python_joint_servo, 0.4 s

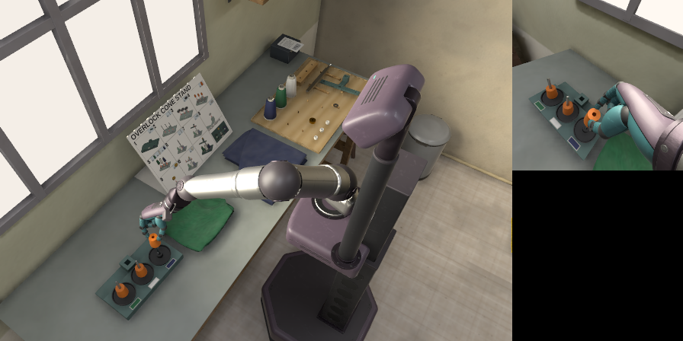R joints -73 47 -48 100 -79 -29 129, 495 402 166, -10 35 -93, 95 32 2, 14, tips 16 26 124, 16 64 126, 6 45 62, -10 43 56, -22 42 51. Torso joints 710. Base. Camera -130 773 1363, 33 -51 -79, -84 -54 1
arm.servo_j([-1.282, 0.828, -0.846, 1.748, -1.370, -0.514, 2.249])
arm.gripper.move(0.014)
arm.move_thumb(0.016, 0.026, 0.124)
arm.move_index(0.016, 0.064, 0.126)
arm.move_middle(0.006, 0.045, 0.062)
arm.move_ring(-0.010, 0.043, 0.056)
arm.move_little(-0.022, 0.042, 0.051)
torso.move(0.710)
base.move(0.000, 0.000, 0.000)

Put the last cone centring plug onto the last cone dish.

arm.servo_j([-1.276, 0.883, -0.838, 1.748, -1.265, -0.526, 2.172])
arm.gripper.move(0.000)
arm.move_thumb(0.016, 0.036, 0.122)
arm.move_index(0.017, 0.054, 0.123)
